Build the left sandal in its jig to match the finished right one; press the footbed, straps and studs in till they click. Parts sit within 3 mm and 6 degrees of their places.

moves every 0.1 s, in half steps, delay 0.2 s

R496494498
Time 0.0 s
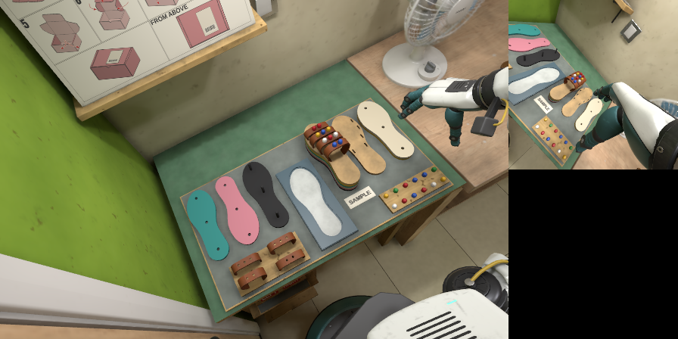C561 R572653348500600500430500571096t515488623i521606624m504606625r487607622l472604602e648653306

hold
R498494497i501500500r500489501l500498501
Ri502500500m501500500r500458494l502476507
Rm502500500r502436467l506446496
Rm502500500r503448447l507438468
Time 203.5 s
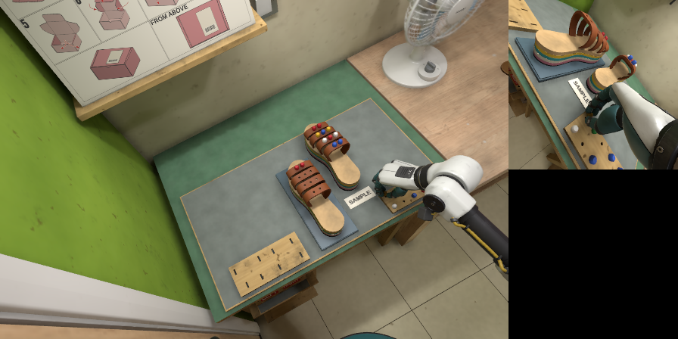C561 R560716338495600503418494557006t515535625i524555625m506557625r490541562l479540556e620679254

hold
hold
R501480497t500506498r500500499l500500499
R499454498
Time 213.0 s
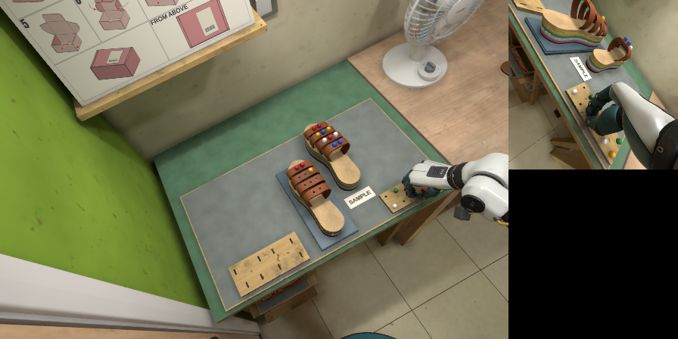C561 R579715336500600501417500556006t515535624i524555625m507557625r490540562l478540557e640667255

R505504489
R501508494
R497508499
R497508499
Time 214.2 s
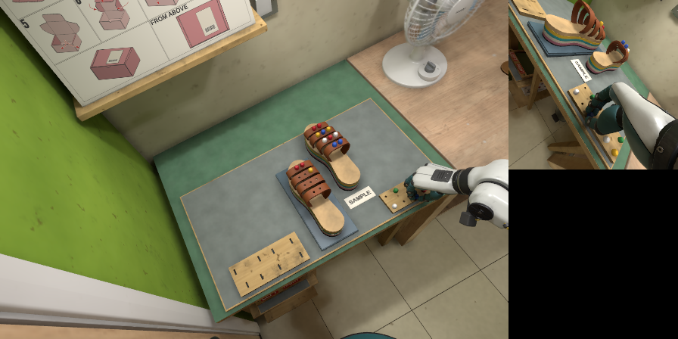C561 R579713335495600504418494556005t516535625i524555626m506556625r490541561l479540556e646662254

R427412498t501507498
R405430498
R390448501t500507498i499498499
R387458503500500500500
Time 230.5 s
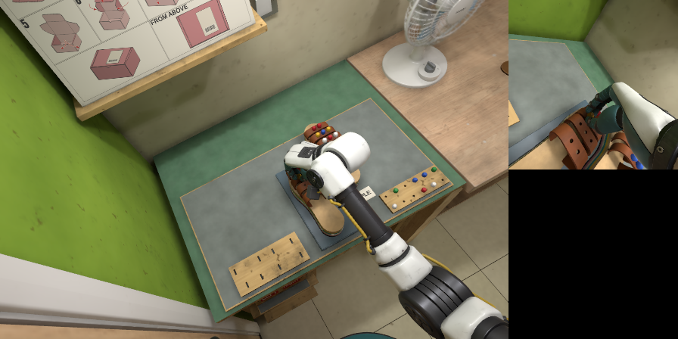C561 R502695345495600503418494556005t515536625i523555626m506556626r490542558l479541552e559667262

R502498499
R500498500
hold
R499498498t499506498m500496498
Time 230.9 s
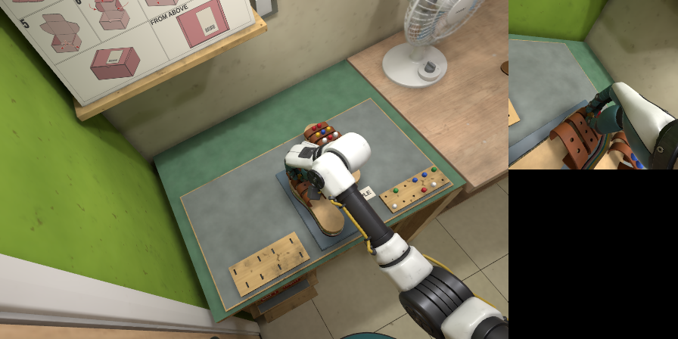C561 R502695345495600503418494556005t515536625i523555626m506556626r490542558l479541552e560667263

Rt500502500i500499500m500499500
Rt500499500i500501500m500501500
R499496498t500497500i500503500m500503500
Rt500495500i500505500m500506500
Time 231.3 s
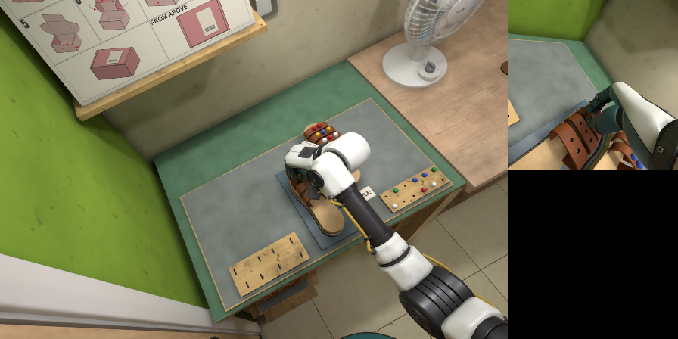C561 R502695345495600503418494557006t515535625i524555626m506556626r490542558l479541552e559667263

R499486496498500494500t500494500i500508500m500507500r500500503l500499503
R498476494495500489500t499494500m500504500r500500504l500499504
R498478494t499494500i500503500r500499503l500499503
Rt500495500m500499500r500500502
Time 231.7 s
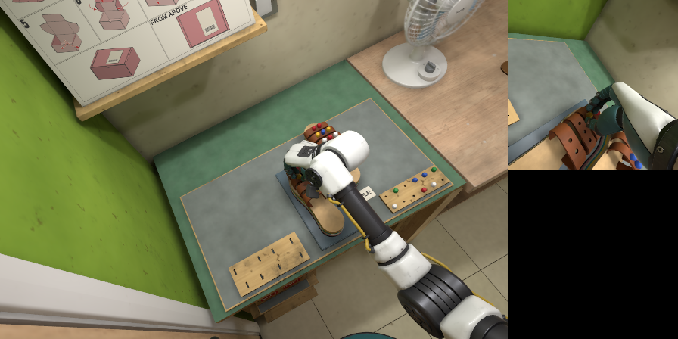C561 R502694345498600502418497557015t515533624i524562626m506563626r490542559l479540554e559666263

R499496496t500498500i500499500r500500502l500500502
Ri500499499l500500503
Rr499500502l500500502
Rr499500502l500500502
hold
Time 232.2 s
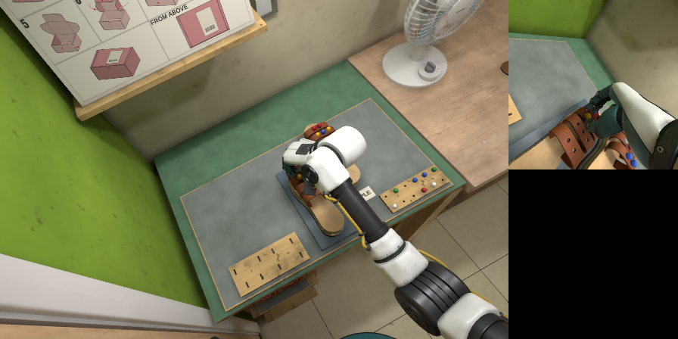C561 R502692345500600501418500557018t514529624i524562625m506562626r490541563l478540558e557664264

Rt501499501r500500502
Rr500499501l501499501
hold
R499498496r500499501
hold
Rt502499500
hold
Rt502499500
R507484493t502496500i500503500m500503499
R521462488497500499500t502495500
R547452481
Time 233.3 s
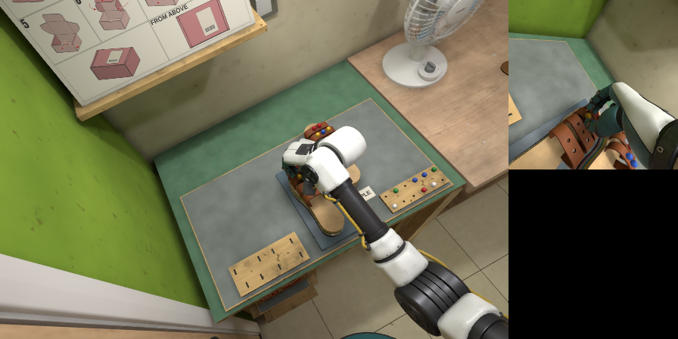C561 R502692345500600501417500557017t515530624i524562625m506562626r490540566l479539560e557664264

R577464471t499500500m500501500
R598486464t499502500
R605496464
R605502466t499502500
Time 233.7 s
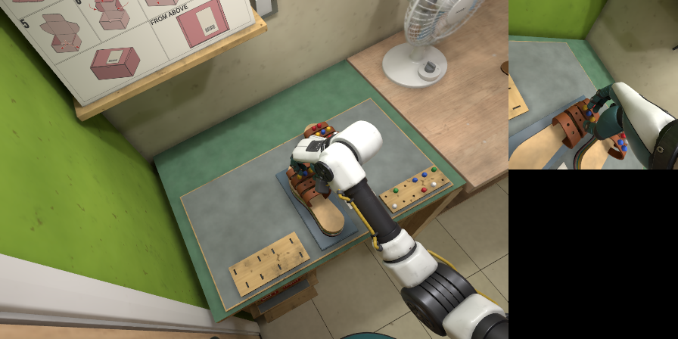C561 R513685340500600500418500557024t516526624i524565625m506565625r490540566l479539560e567671263

R603510470
R603522475
R604530479
R600536481
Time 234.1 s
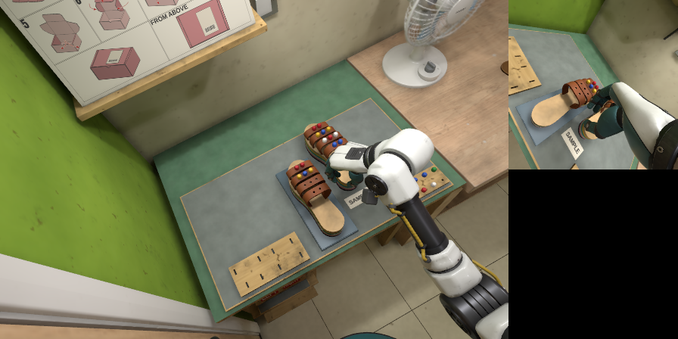C561 R534687334500600500418500557022t515529624i524565625m506565625r490540566l479539560e590678261

R599542482
R589554482t500503499m500499500l500500499
R577568482t501511497i499496499m500496499r500500498l500501498
R555572485t500505499i500498500m500498500r500500499l500500499
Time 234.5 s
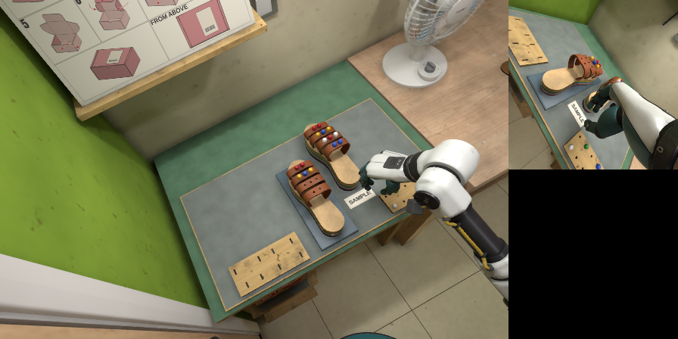C561 R554695331501600500417501556022t515529624i524565625m506565625r490540566l479539560e619677257

R533566488t501512497i499494499m500495498r500500498l500501498
R512544492t500494502i501503501m500501501r500500501l500500501
R504522495i500502501m500502501
Ri501503501
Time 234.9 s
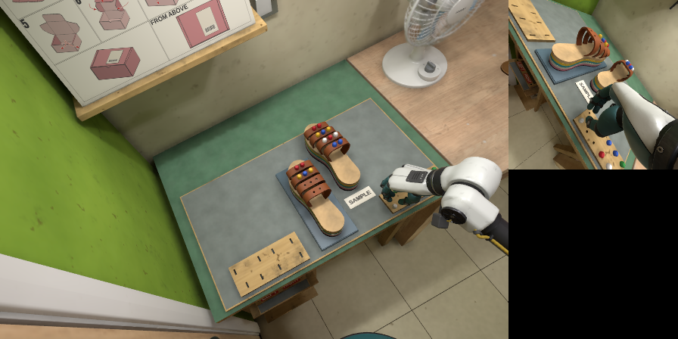C561 R564708329500600499417501556011t515537622i523562625m506562624r490540565l478539558e629675253

hold
Rl501500500
hold
hold
hold
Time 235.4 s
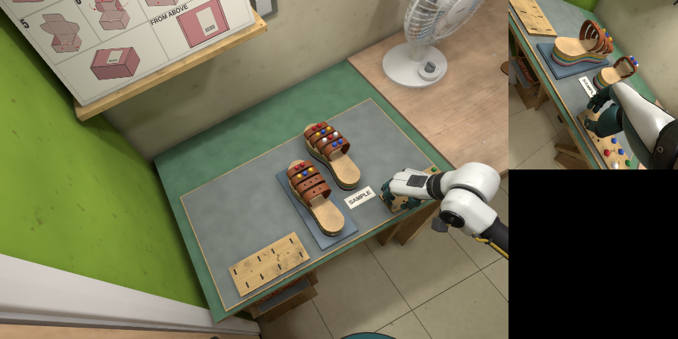C561 R565711328500600499417501556019t515530624i524564626m506564625r490540566l479539559e630676251

R497498499
R496498501
hold
R497496499
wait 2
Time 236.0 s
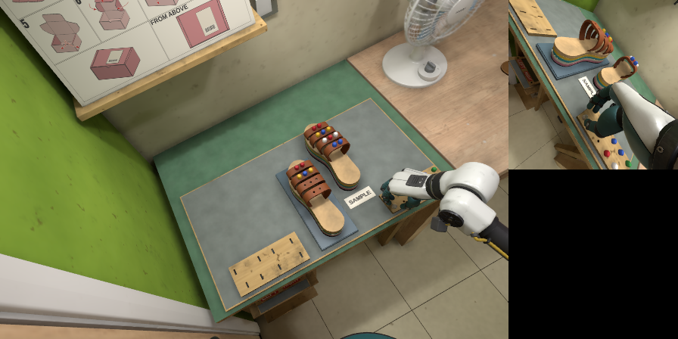C561 R565711329500600499417501556019t515530624i524564626m506564625r490540566l479539559e629676252

R497508499
R497520499
R499528498501500502500
R499526498t500505500i500494500m500495500
R499518498
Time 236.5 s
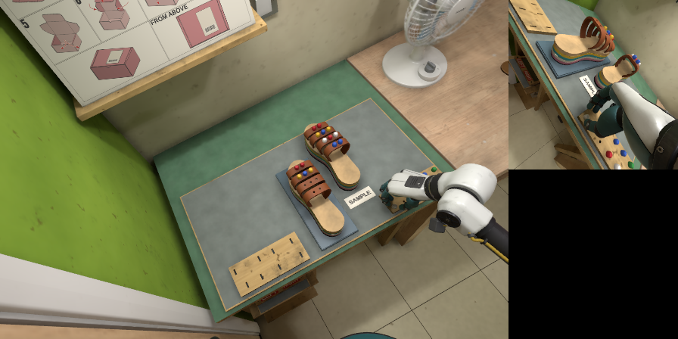C561 R564715329500600500417500556019t515530624i524564626m506564625r490540566l479539559e628677250

R499510498502500499500t500505500i500494500m500495500
Rt499505500i500494500m500495500
Rt499500500i500494500m500495500
Ri499493500m500499500
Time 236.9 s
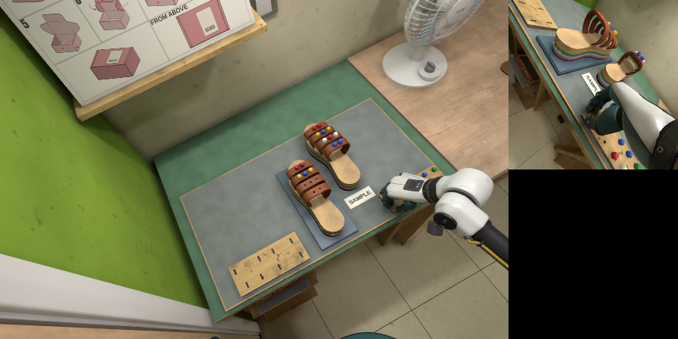C561 R564717329500600500417500556009t515534625i524558626m506558625r490540566l479539559e627678249

R500502500t500504499i499498499m500498499
Rt500507499r500500498l500500498
R502500499i499499498m500497499r500500497
R500494500t501507498i499497499l500500497
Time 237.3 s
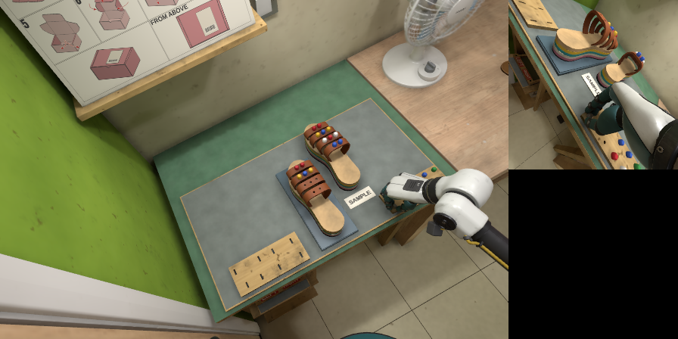C561 R564717329500600500417500556008t515534625i524556626m506557625r490540565l479539559e627678249

R500488500r500501498
R497484499
R499486498
R502492492503500505500
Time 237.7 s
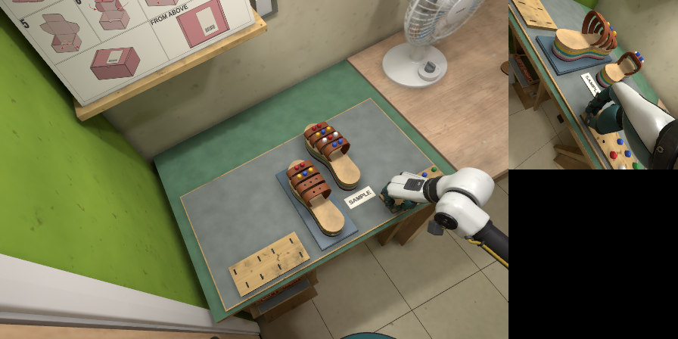C561 R565716329500600500418500557006t516536625i524555626m507558626r490541562l478539556e628678250

R506498487507500510500
R504504488506500508500
R501508494
R499508498
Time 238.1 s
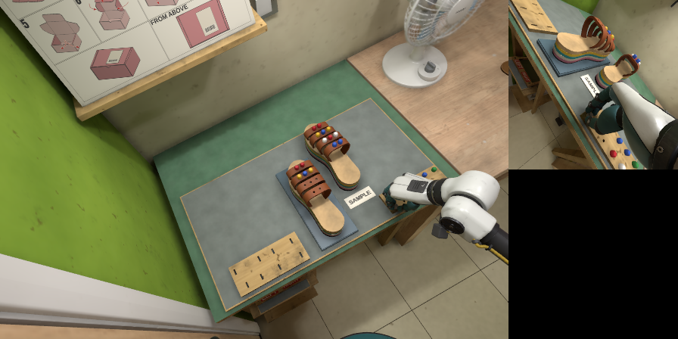C561 R565716328496600503418494556006t516536625i524555626m507558626r490541562l479539556e633676248

R497508499
hold
hold
hold
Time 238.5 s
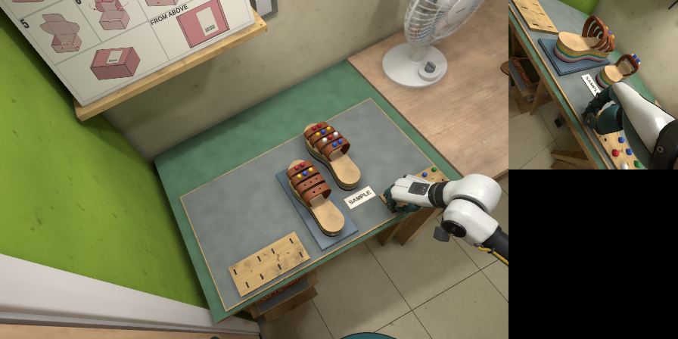C561 R565717327495600504418494556005t516536624i524554626m507557626r490541562l479539556e632677247

R499474498t499506499i500498499r500500499l500501499
R496444501i500497499m499496498r500500498
R484410506t499507498l500501498
R469396511m500495498r500501498
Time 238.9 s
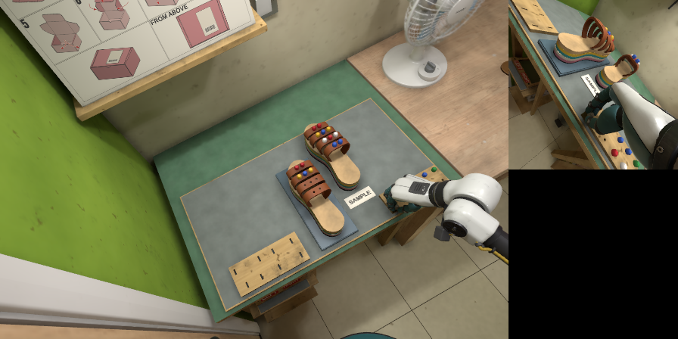C561 R565712328495600504418494556005t516536625i524554625m506558626r490541561l478540555e634675249

R442404517
R413424522
R394440525r500500499
R388448526500500500500
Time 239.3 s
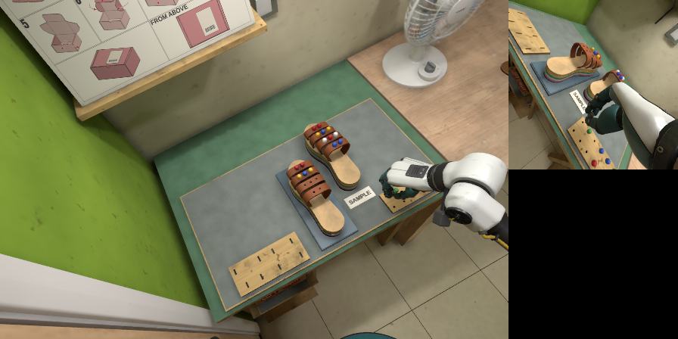C561 R555695331495600504418494556004t515536625i524553625m507558626r490542560l478540554e622676257

R385456526
R387464525
R385478526
R388494524
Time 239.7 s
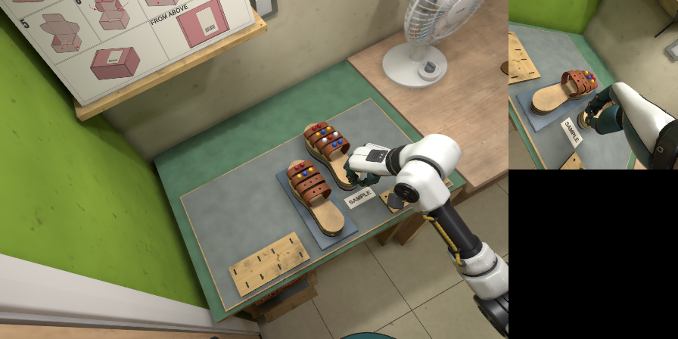C561 R532686337495600503418494556004t515536625i524553625m507558626r490542559l478540554e588678262

R408514518
R438528512
R471524507
hold
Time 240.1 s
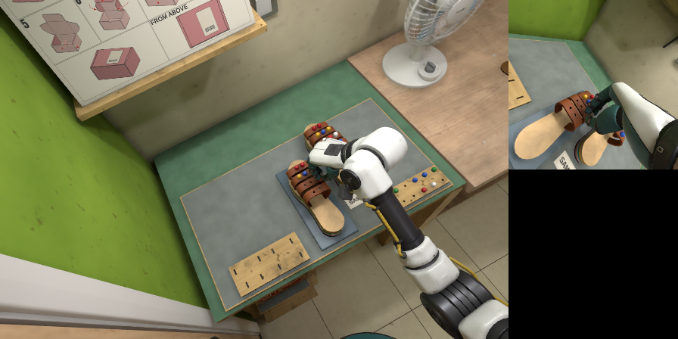C561 R515687341495600503418495556004t515536625i524553625m507558626r490542559l478540554e570673262

hold
hold
hold
hold
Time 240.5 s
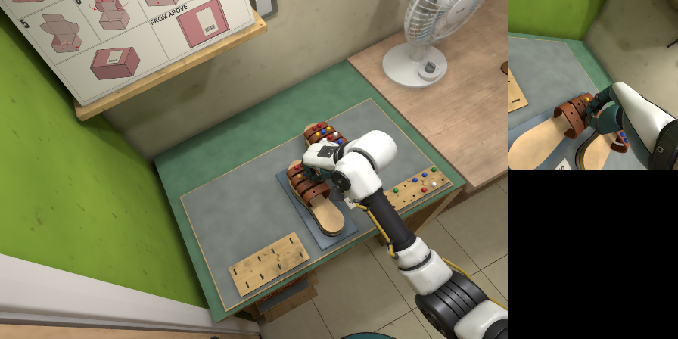C561 R513690342495600504418494557004t515536625i524553625m507558626r490542559l478540554e568672262

hold
hold
R502496496
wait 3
R499500496t500507498i499498499m499494497l501500499
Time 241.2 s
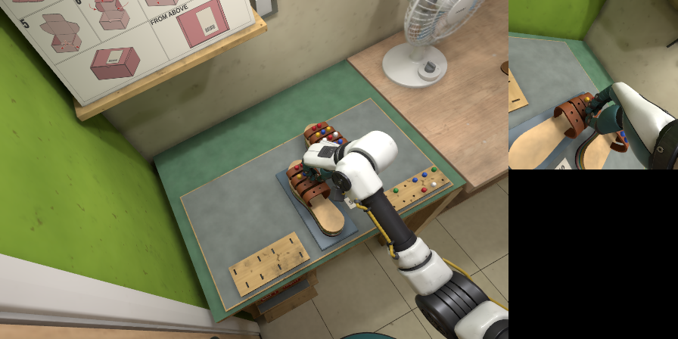C561 R513690342495600503418494557004t515536625i524553625m507558626r490542559l478540554e568672261

R501502494500498500500t500508498r500501499
R501504494l500501499
R501502497
R502502499r500500499
hold
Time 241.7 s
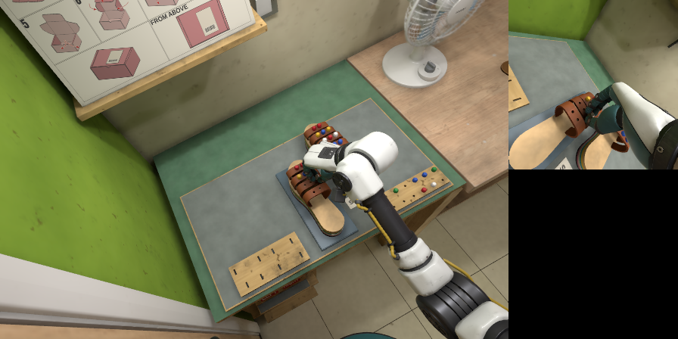C561 R513691341495600503417494556004t516536625i524553625m506557625r490542558l478541553e568673261

R499498498
hold
R495498496
R497496495
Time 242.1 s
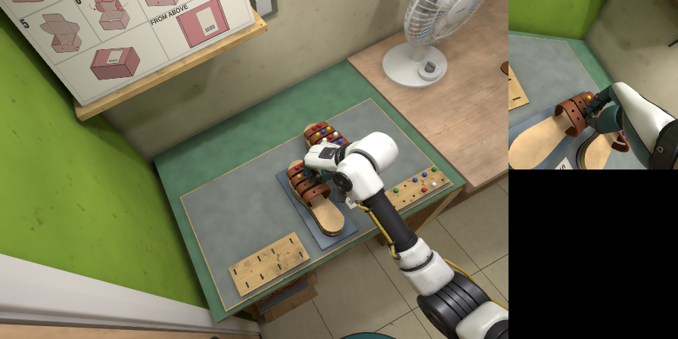C561 R513691342495600503417494556004t516537625i524554625m506557625r490542558l478541553e568673261

R498496494
R503496493
R504498495
R505498497
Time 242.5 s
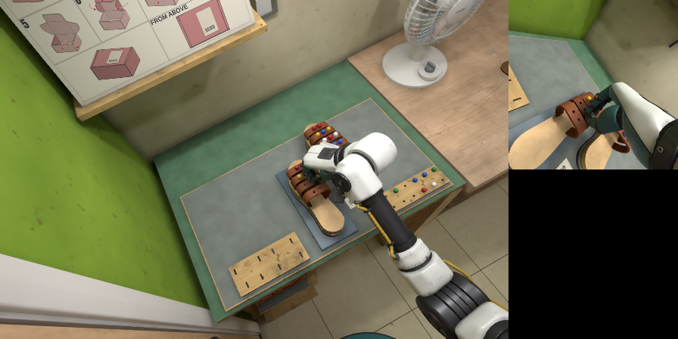C561 R513691341495600503417494556004t516536625i524554625m506557625r490542558l478541553e568673261

R502498499
R500498500
hold
R498496497t499505498m500496498
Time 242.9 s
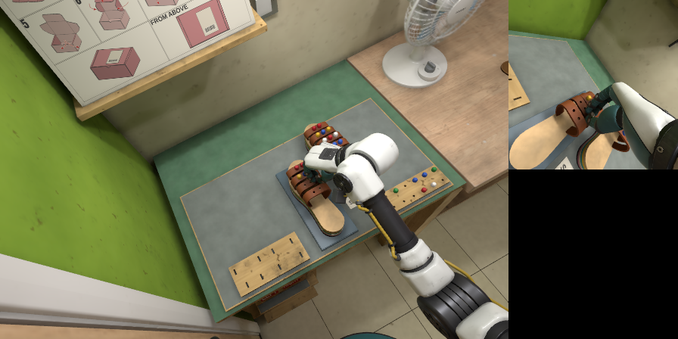C561 R513692341495600503417494556004t516537625i524554625m506557625r490542558l478541553e569673261

Rt500502500i500499500m500499500
Rt500499500i500501500m500501500
Rt500497500i500504500m500503500
R499494498499500498500t500495500i500506500m500505500
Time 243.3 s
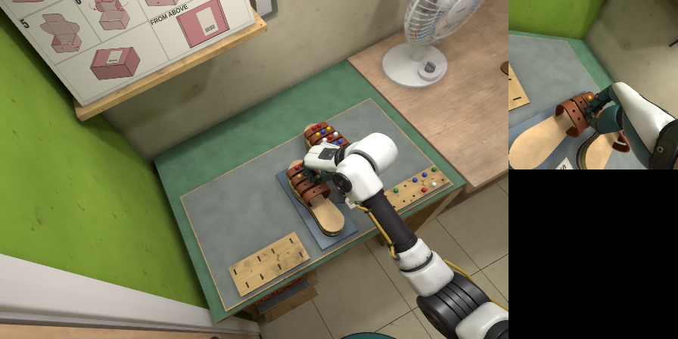C561 R513692341495600503417494556005t516536625i524554625m506558626r490542558l478541553e568673261

R498486497497500495500t500495500i500508500m500506500r500498503l501498502
R498478497493500490500t499495500m500503500r500497504l501498503
Rt500495500i500503500m500500499r500499506l500499502
R499488496t500498500m500498500l500500502
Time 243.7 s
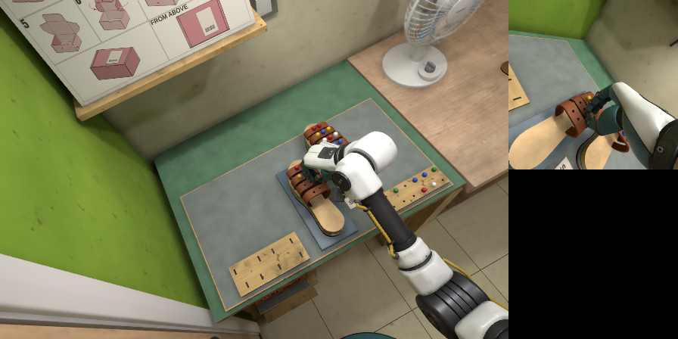C561 R513691341497600502417497556014t515533624i524561625m506564626r490541559l478540554e566671262

Rt500501500r500501503l500500502
Rr500500502
Rr500500502l500500502
hold
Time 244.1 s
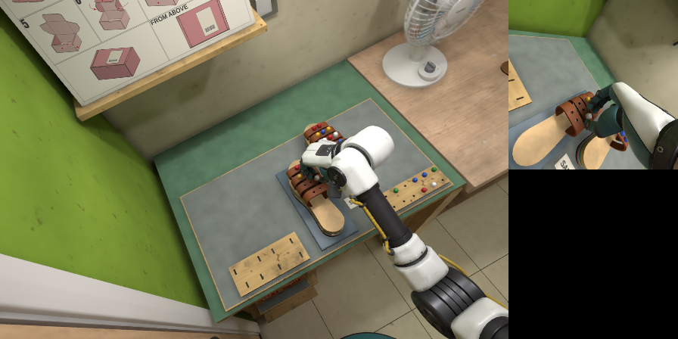C561 R513689341500600500417500556017t515531625i524563625m506562626r490541565l478540557e566670263

Rl500500502
R511488495t500498500i500502500m500502500
R533474488501502497500
R564470481
R590480476
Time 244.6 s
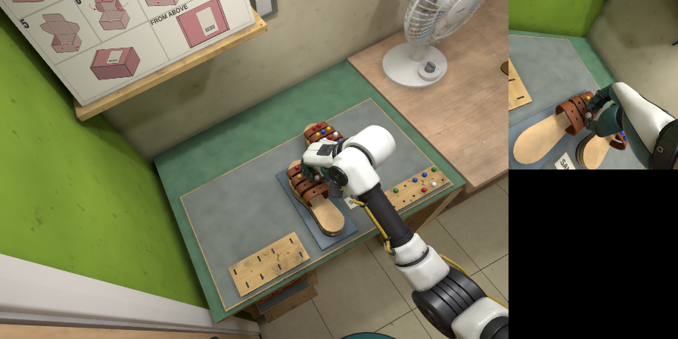C561 R516687341500600500417500556019t515530625i524564625m506564626r490541566l478539559e567671263

R607496480
R613508485
R613518492
R611524498
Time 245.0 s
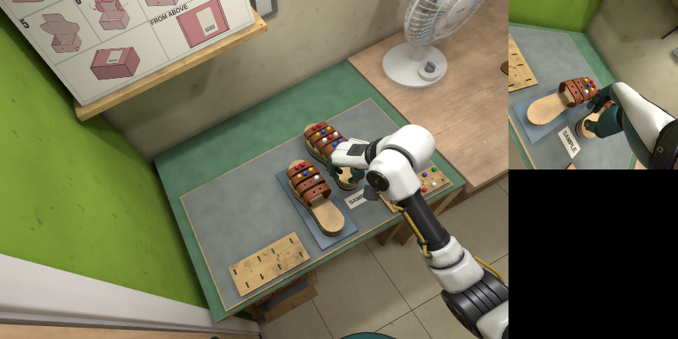C561 R533685337501600501418500557020t515529625i524565625m506564626r490541566l478540559e581675263

R608528500
R608528500
R607530501
R607534501
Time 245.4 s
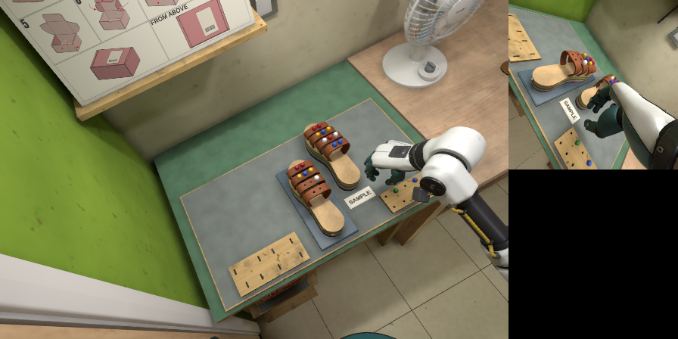C561 R555691337501600500418501557020t515529625i524565625m506564626r490541566l478540559e611675263

R600544503i500499500
R593558506
R574564506
R552560506
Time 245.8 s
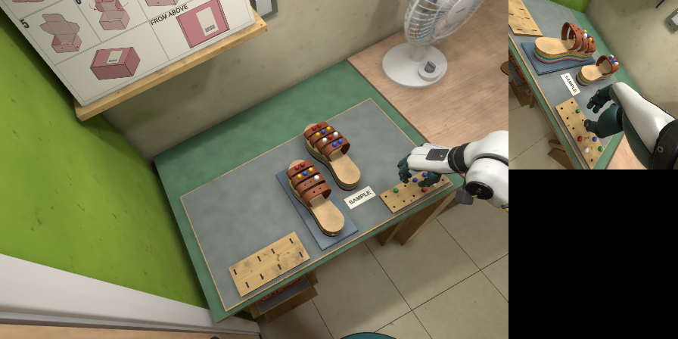C561 R579701338501600500418501557020t515529625i524564625m506564626r490541566l478540559e644659260

R529542504
R510520501
hold
hold
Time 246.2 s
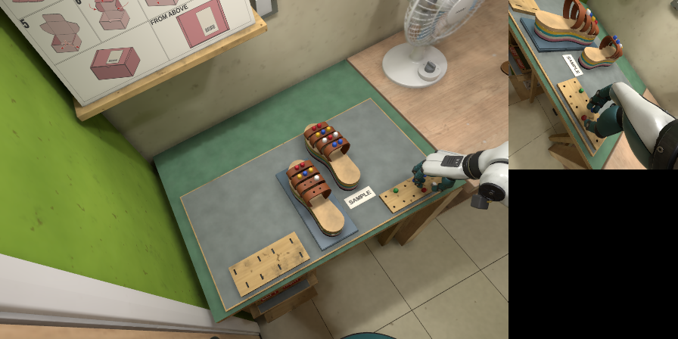C561 R586711339501600500418500557020t515529625i524564625m506564626r490541566l478540559e647658258

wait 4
R497496499
hold
R497498499
hold
hold
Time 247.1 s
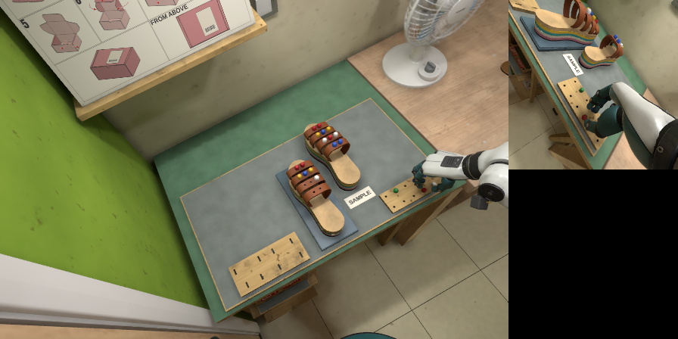C561 R586710339501600500418501557020t515529625i524564625m506564626r490541566l478540559e647658258

hold
R499508498
R500520500
R498528501
R498526501499500503500t500506500i500495500m500494500
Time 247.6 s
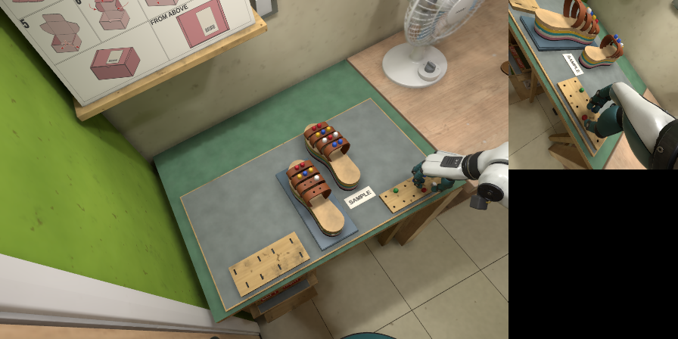C561 R586712339501600500418501557020t515529625i524564625m506564626r490541566l478540559e646660257

R497518499
R498512497500500500500t500506500i499495500m500494500
Rt500506500i499494500m500494500
Rt500505500i500495500m500494500
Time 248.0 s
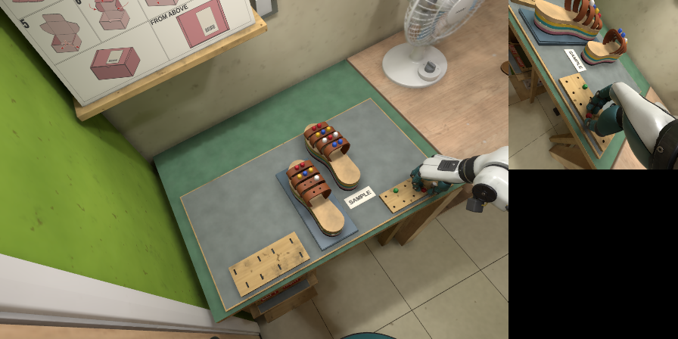C561 R586717340499600500418500557011t515534625i524560625m506559626r490541566l478540559e643663257

Rt500501500i500494500m500499500
R501502497t500504499i500496500m500498499
Rt500507498i499499499m500497498r500500499l501500499
R501500497r500500497l501500498
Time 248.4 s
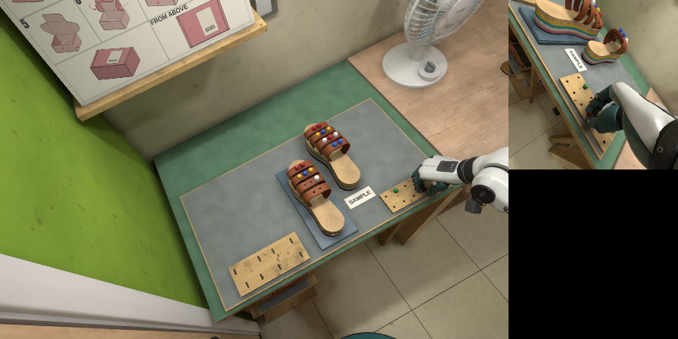C561 R586717340500600500418500557006t515534626i524555626m506556626r490541566l478540559e643663257

R501494497
R499488498i500498499r500500497l500500498
R499484498
R499486498501500502500
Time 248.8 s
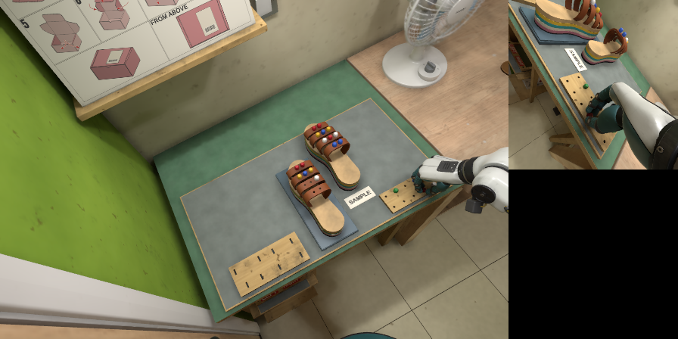C561 R586717340500600500418500557006t515536625i523556626m506557626r490541563l479540557e644662257

R502492492503500505500
R504498488507500510500
R505504489
R501508494
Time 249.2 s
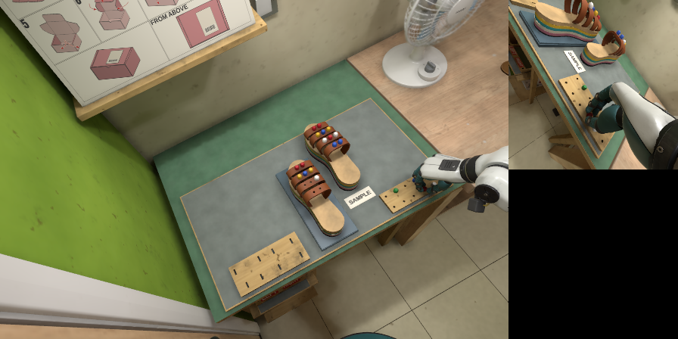C561 R586715339498600501418497557005t515536625i524555625m506557626r490540562l479540556e648659256

R498508497
R497506499
R499506498500500500500
hold
